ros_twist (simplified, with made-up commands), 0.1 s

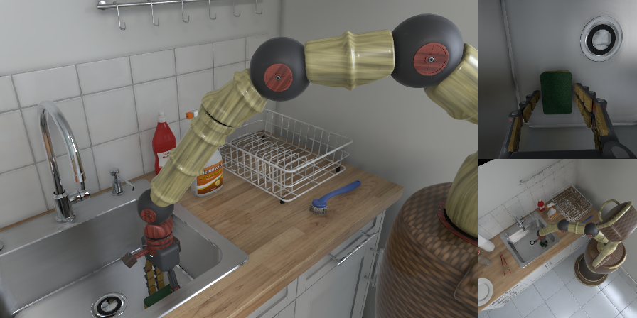R 574 414 774, -1 1 -100, 100 0 -1, 79. Camera -70 754 1539, 65 -60 -46, -68 -74 0

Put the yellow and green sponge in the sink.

twist: {linear: {x: 0.000, y: 0.000, z: 0.000}, angular: {x: 0.00, y: 0.00, z: 0.00}}
gripper: {position: 0.088}
